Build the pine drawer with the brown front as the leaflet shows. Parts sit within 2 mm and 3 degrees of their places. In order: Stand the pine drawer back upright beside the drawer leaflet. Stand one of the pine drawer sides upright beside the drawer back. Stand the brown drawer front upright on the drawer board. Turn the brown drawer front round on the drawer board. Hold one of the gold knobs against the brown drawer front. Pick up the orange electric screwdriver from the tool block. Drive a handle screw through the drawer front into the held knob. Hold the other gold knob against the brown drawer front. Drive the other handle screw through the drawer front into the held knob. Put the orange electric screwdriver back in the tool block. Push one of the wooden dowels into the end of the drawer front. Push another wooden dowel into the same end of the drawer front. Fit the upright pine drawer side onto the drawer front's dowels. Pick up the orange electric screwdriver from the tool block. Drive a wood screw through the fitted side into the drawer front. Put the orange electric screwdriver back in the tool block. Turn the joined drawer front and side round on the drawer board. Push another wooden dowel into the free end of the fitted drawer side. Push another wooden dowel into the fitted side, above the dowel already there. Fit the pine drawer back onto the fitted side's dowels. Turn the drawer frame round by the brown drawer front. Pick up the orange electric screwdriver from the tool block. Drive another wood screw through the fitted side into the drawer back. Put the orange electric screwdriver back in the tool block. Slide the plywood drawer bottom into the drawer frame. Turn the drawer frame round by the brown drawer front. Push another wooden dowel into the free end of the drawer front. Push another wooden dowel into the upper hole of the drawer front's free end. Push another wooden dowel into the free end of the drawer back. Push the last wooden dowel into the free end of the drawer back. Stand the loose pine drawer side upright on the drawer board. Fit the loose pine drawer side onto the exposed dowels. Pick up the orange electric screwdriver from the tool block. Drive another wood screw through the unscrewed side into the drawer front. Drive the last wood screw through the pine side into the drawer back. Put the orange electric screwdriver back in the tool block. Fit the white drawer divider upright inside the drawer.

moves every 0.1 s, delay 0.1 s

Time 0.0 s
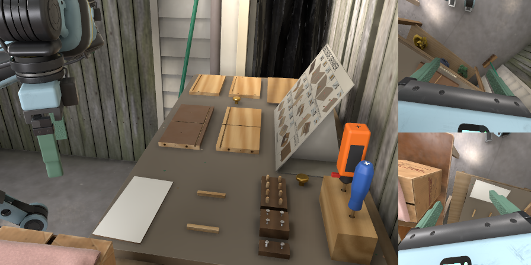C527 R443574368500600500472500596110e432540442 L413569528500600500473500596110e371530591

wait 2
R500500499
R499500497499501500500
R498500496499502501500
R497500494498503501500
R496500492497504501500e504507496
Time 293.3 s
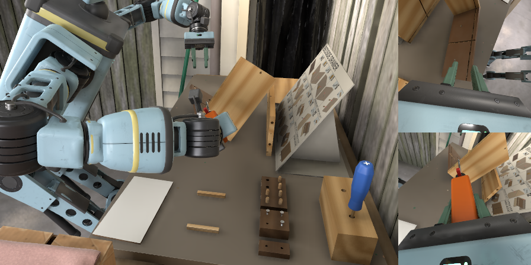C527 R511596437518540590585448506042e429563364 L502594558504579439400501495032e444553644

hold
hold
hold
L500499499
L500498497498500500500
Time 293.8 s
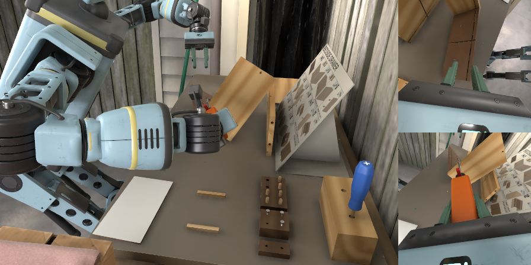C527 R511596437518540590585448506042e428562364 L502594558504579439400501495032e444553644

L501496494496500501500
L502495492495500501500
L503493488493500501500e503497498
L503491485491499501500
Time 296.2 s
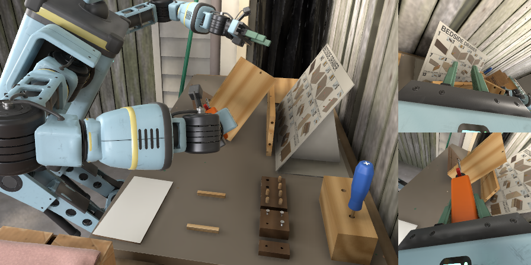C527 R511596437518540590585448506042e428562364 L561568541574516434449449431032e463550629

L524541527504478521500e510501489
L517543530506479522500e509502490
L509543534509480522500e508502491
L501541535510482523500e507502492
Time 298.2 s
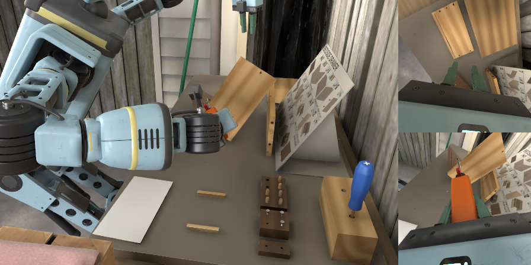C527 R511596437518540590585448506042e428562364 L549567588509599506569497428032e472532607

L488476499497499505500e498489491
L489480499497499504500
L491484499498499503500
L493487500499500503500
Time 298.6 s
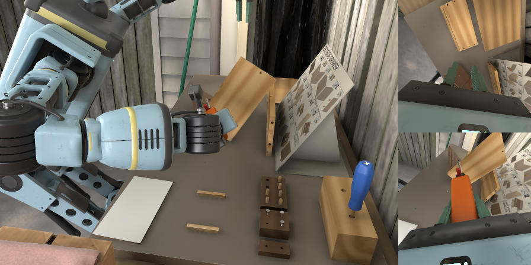C527 R511596437518540590585448506042e429562364 L544557587502600502571500429032e471527603

L495491500499500502500
L497496499
hold
hold
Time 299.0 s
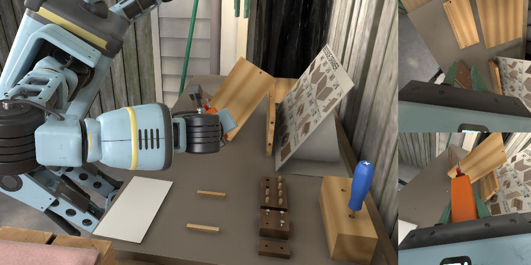C527 R511596437518540590585448506042e429562364 L542554587500600501571500429032e471526602

hold
B499500497
B496501488
B493503475
B489504462
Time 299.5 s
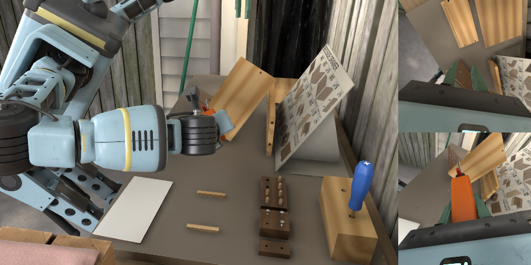C527 R508596434520540590586448504042e426562364 L543554584500600501569500428032e472526601

B486506451
L499499500 B483507442
B482508435
B480508429
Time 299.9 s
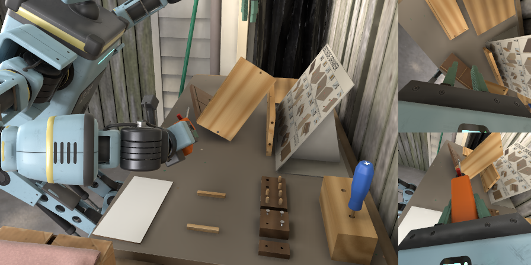C527 R489596419534540585585448491042e400562363 L546554562500600501557500418032e478526591

B479509424
R499499500 B478510422
B478510423
B479509426
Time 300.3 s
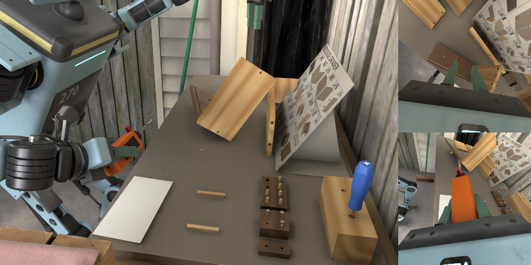C527 R457596403552540576581448471042e358562368 L545554529500600501537501407032e485526573

B481508430
B483508436
B485507445
B487505455
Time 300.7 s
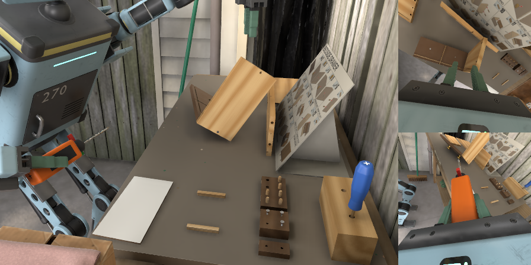C527 R426596395566540563573448456042e321562381 L538554500501600501518501402032e488526555

B490504466
B494502478
B497501490
hold
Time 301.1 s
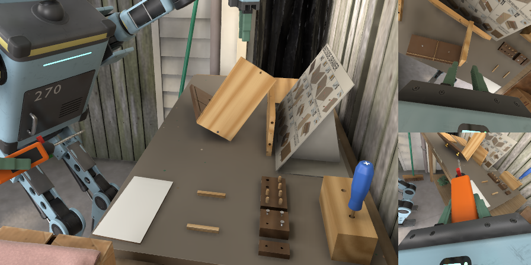C527 R411596394572540557569448449042e303562391 L532554489501600501509500400032e488526545

hold
hold
hold
L503511501500500501500
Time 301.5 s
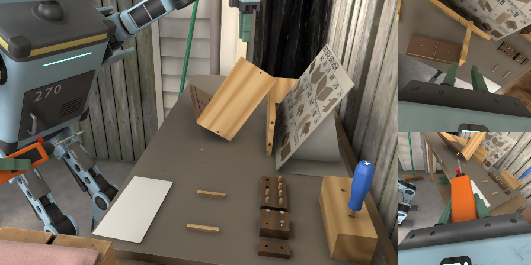C527 R412596394572540557569448449042e302562391 L533554489501600500509500400032e488526545

L506522502500500503500
L509527503500500504500
L508526503500501504500
L505527502
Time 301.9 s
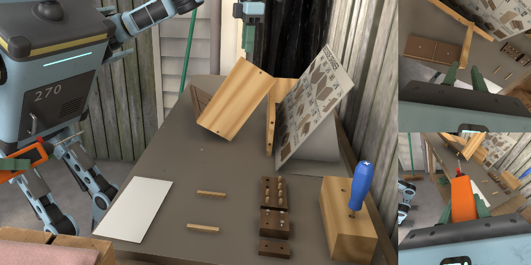C527 R412596394572540557569448449042e302562391 L535563489496600501508501400032e490530546

L502527501500500501500
L500527501e507509510
L499526500e505508510
L499521500e504507508
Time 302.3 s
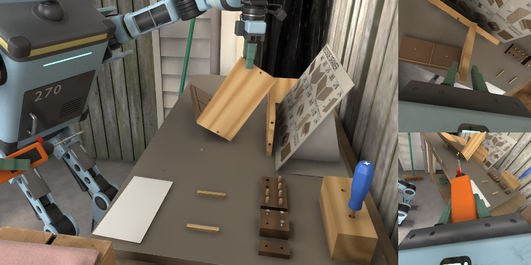C527 R412596394572540557569448449042e302562391 L536575490495600501508501400032e494536549

L499515500
L499509500
hold
hold
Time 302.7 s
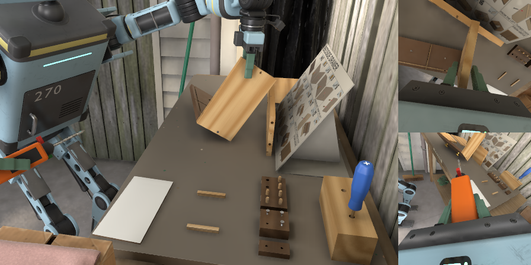C527 R412596394572540557569448449042e302562391 L536580490495600501508501400032e495538552

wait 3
L501499501
hold
L500500501
hold
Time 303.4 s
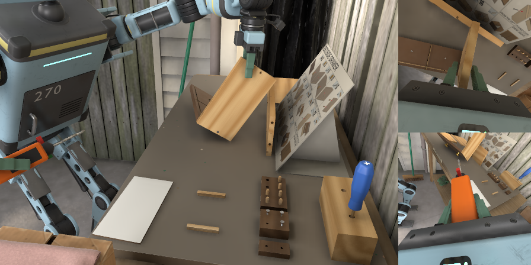C527 R412596394572540557569448449042e302562391 L536580490495600501508501400032e495538552

hold
L500500500500500501468
hold
L500500500500500500500
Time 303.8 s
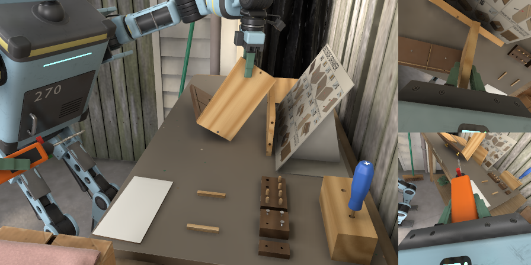C527 R412596394572540557569448449042e302562391 L536580490494600501508501400017e495538552

hold
hold
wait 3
L496496500501500497500
L492492500501500494500
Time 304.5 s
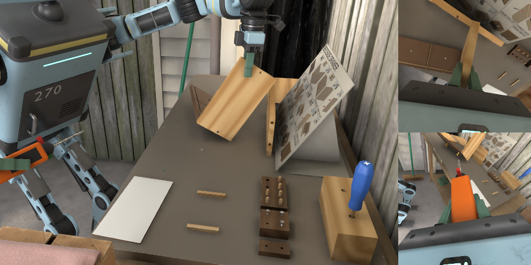C527 R412596394572540557569448449042e302562391 L536580490494600500508501400015e495538552

L490491500501500491500
L487491499501501491500
L485491499501501490500
L484492499502500490500
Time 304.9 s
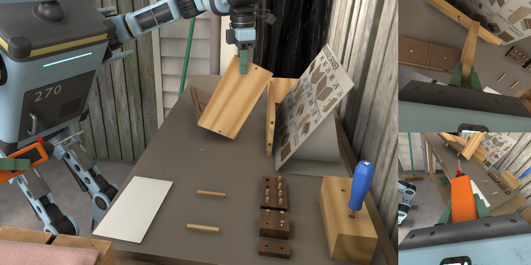C527 R412596394572540557569448449042e302562391 L532578490507600501508500400015e495535557

L483494499502500489500
L481495499502501488500
L480496499502501487500e494486506
L479498499502500486500e493485504
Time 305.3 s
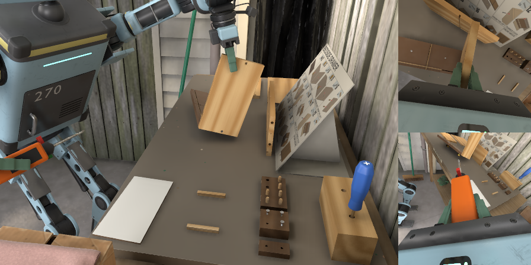C527 R412596394572540557569448449042e302562391 L525575489524597502509500400015e493531562

L479500499503500486500
L479502499503501486500e497495497
L479502499502501486500e500500495
L479502499502500486500e499499491
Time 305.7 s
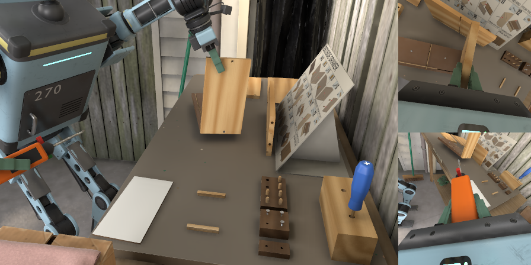C527 R412596394572540557569448449042e302562391 L516576488545589504509500400015e491526563

L480503498502500486500e496494488
L482505499502500486500
L484505499502501487500
L485506499502501487500
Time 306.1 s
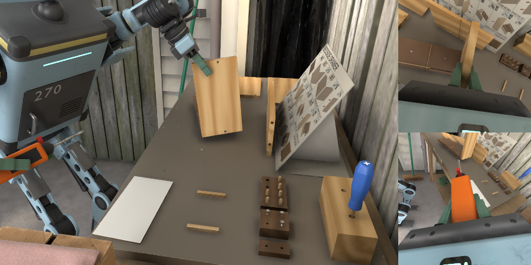C527 R412596394572540557569448449042e302562391 L507577488562578506509501400015e490525559

L486507499501501488500
L488508499501500489500
L490509499501500491500
L493510500501501493500
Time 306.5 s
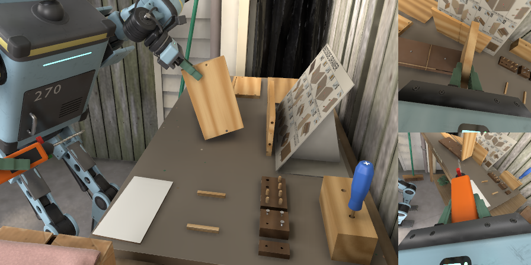C527 R411596394572540557569448449042e302562391 L501580487574567508510501400015e488523552

L496507500500501496500
hold
hold
L503504501500501501500
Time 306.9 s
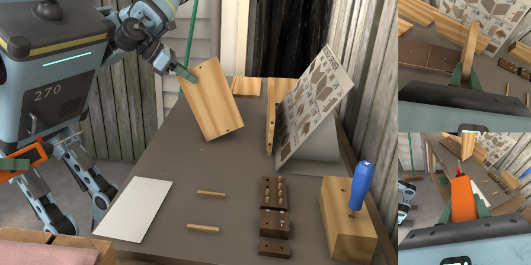C527 R411596394572540557569448449042e302562391 L498582487579561508510501400015e487523547

hold
hold
L503504501500501501517
hold
hold
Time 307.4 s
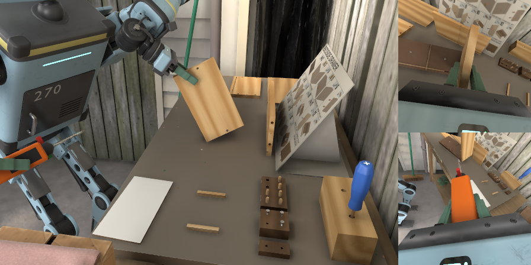C527 R412596394572540557569448449042e302562391 L499583487579561508509501400031e487523548

hold
L499500500
hold
L500500500500500501500
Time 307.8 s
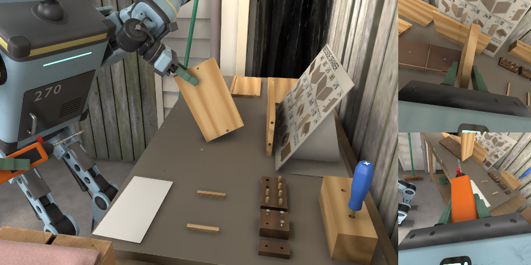C527 R412596394572540557569448449042e302562391 L499583487579561507509501400032e487523548

L500497500499499507500
L501495500498499514500
L502496501498499518500
L503498501498500519500
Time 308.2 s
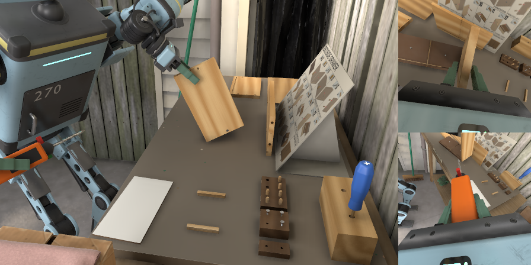C527 R412596394572540557569448449042e302562391 L499582487569572507509501400032e488524551

L504498500498500519500e505505517
L504498500498500518500
L503498500498500518500
L503498500498500519500
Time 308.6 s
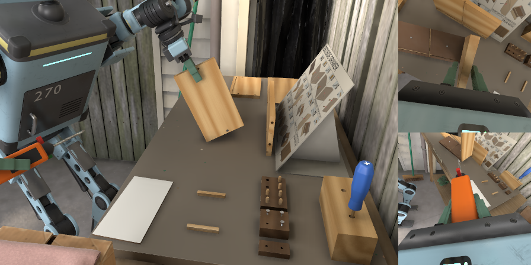C527 R412596394572540557569448449042e302562391 L501581487547588505510501400032e491526559

L504499501498499519500
L504498501498499519500
L503498501498500519500
L503498500498500518500
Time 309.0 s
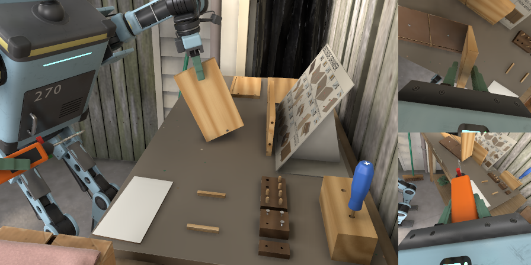C527 R412596394572540557569448449042e302562391 L502580487520598503510501401032e494531562

L503498500498500518500
L503498500498500518500
L504498500498500518500e503508497
L504498500498500519500
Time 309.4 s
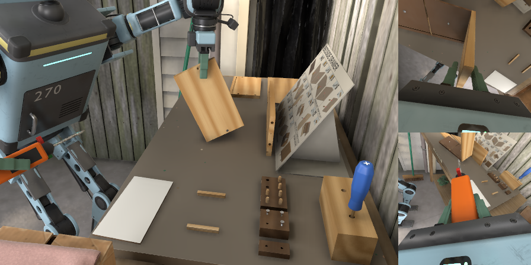C527 R412596394572540557569448449042e302562391 L504579487493600500510501400032e496536562

L503497501498500519500
L503498501498499518500
L503498500498499518500
L503498500499500517500
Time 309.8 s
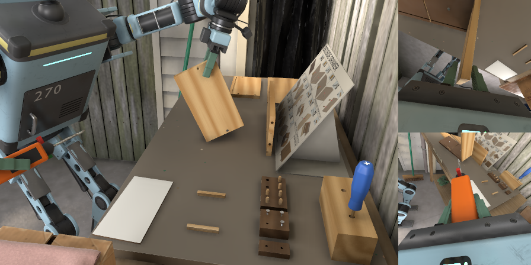C527 R412596394572540557569448449042e302562391 L505578488466594497510501401032e497541560

L502499500499500511500
hold
hold
hold
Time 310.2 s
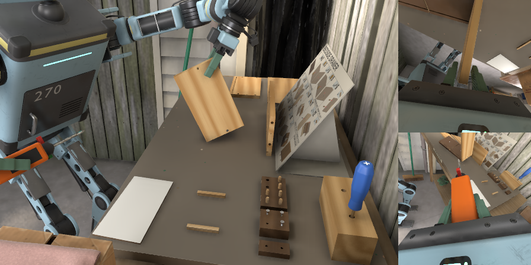C527 R412596394572540557569448449042e302562391 L506578487453588496510501401032e498545557

L500499500500500500468
hold
hold
hold
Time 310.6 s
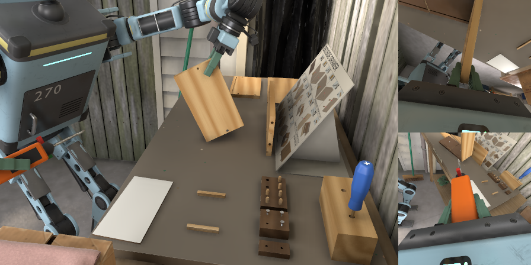C527 R412596394572540557569448449042e302562391 L506578487453588496510501401015e498545557

hold
L500500500
hold
L499501501
L499502501
L499502501
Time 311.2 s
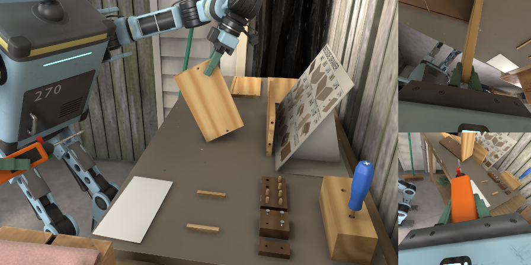C527 R412596394572540557569448449042e302562391 L506578488453588495510500401015e498545558

hold
hold
L495500501501500497500
L490498500502500494500
L487499500502500491500e497488508
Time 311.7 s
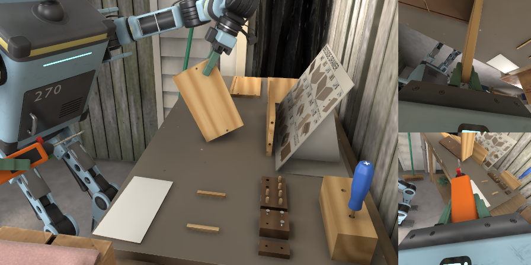C527 R412596394572540557569448449042e302562391 L504578488456590496510500401015e498544558

L486500500502500489500
L486501500502500488500
L485503500502501487500
L484505499502501485500
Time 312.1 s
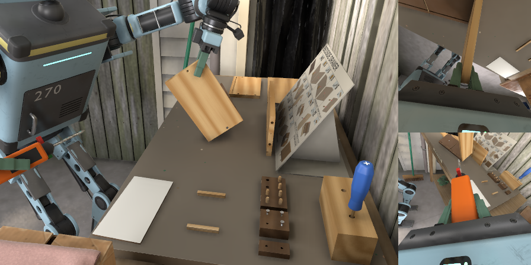C527 R412596394572540557569448449042e302562391 L498579487469595497511500401015e497541562

L483507499502501484500
L484510500502501483500
L484514500502501483500
L484517500502501483500
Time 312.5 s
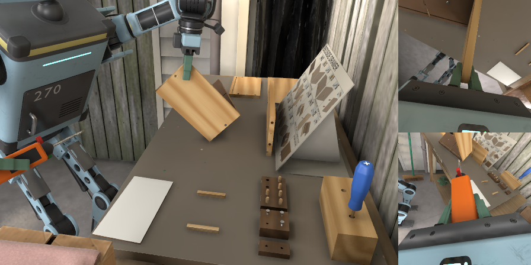C527 R411596394572540557569448449042e302562391 L490581487491600499512500401015e496537564

L485520499502501483500
L485522498502501484500e495489490
L486524499501502484500e495491487
L488525499501502485500
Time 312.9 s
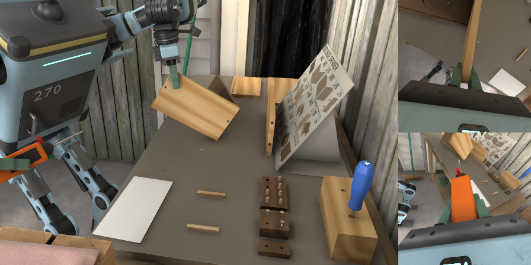C527 R411596394572540557569448449042e302562391 L483588486517598502512500401015e494532560

L490526499501501486500
L491526499501501487500
L492526499500502488500
L494525499500502488500
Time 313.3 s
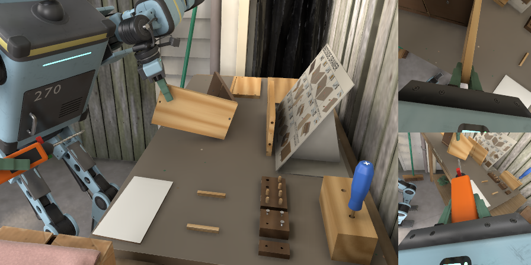C527 R411596394572540557569448449042e302562391 L479598486540592505512500401015e491529551

L496524499500502489500
L497523498500502490500e495503478
L497521498499501492500
L498518499499501493500
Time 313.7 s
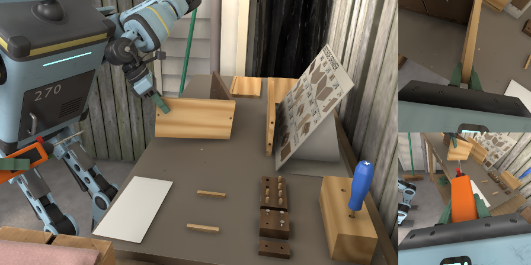C527 R412596394572540557569448449042e302562391 L477607486556582507511501401015e488530540

L500515499499502494500
L501510500498502497500
L500504500
L500502499498501501500
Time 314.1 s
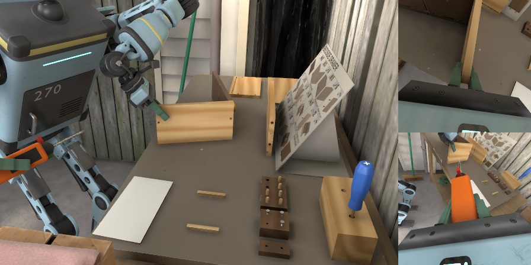C527 R412596394572540557569448449042e302562391 L476611486563578507511501401015e486532533

hold
hold
L500502500498501501521
hold
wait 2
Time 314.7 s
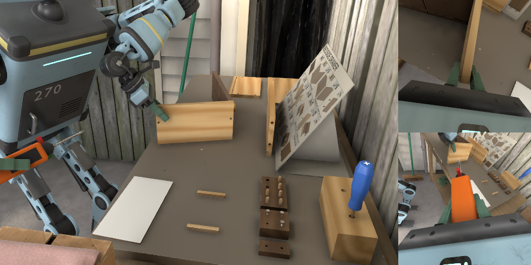C527 R412596394572540557569448449042e302562391 L476612486562578507511500401030e487532533

R497502501501500501500 L500497500
R484514506504501506500 L500486500
R470528511507503511500 L500473500
R463534513508503513500 L499463500
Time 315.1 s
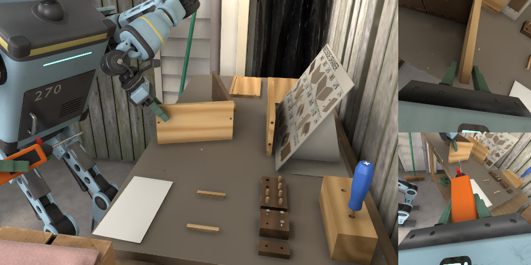C527 R409599395570541558571452448042e301561392 L476610485562578506510499401036e487531534

R465532513508503512500 L500460498500499500500e493478514
R478520508505502508500 L502464490498494504500e494483510
L503472480495488509500e497493503
L505484470492483514500e500504494
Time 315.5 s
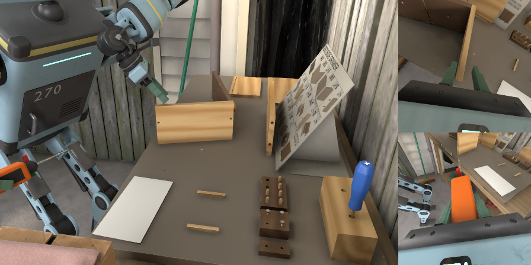C527 R396611400566546559574470440042e296555397 L476594484560580507514498401036e484523540

L506495464491480517500
R500499500501500500500 L506499461491479517500
R500499500 L505499461491478517500
L505498460490478517500
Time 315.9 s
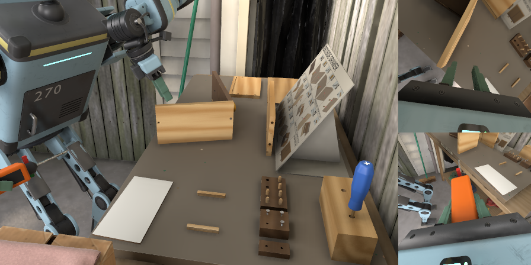C527 R396611400566546559575470440042e296555397 L479590469538592510542493409036e485527535

L505498460490478517500
L505498459490478518500e496516480
L506498462491480516500
L504498476494488510500
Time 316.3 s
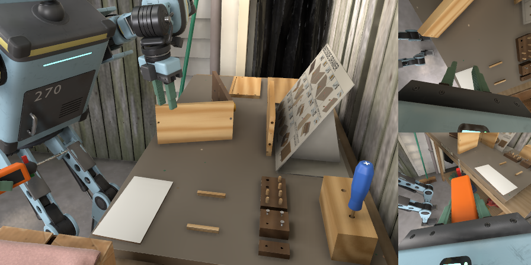C527 R396611400566546559575471440042e296555397 L481589452509599505571497429036e484535526

L501499492497496503500
hold
hold
L501500500500500500500 B500500501
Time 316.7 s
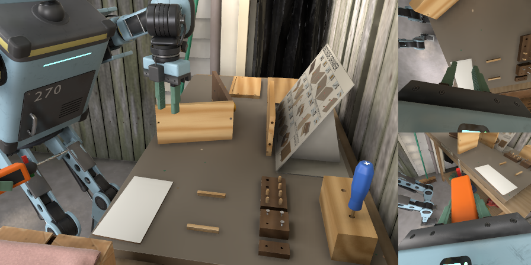C527 R396611400566546559575471440042e296555397 L482588446500600500578500438036e483537523

B501499506
B504496516
B506493528
B509491539
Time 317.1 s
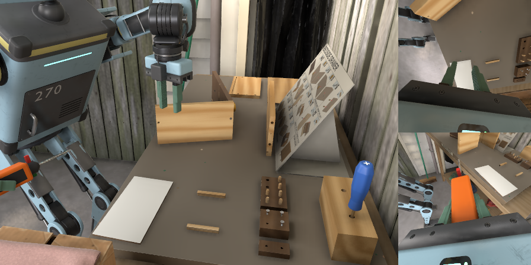C527 R398611400565546561576470442042e299555394 L483588448500600500579500439036e483538524

B511488550
B513486559
B515485566
B516484571
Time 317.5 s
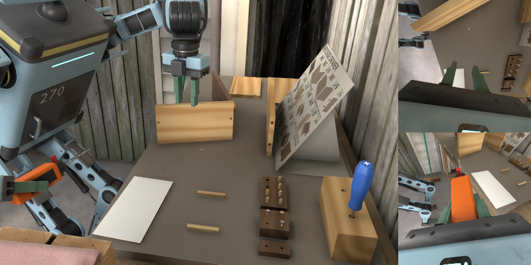C527 R417611399555546569583471453042e319555379 L494588458500600500587500451036e483538534

B517483576
B518482579
B518482579
B518483577
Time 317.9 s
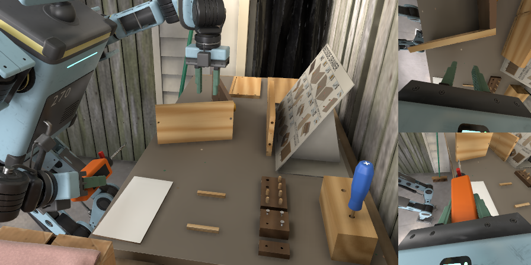C527 R446611403538546580592471473042e355556362 L508588479500600500596500472036e481538550

B517483575
B516484571
B514486564
B513487556
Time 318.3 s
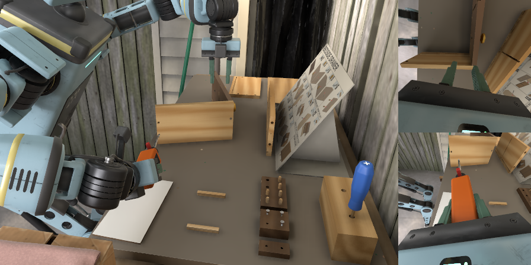C527 R474611414519546587595471494042e394556354 L518588501500600500600500494036e474538565

B510489546
B508492536
B505494525
B503497514
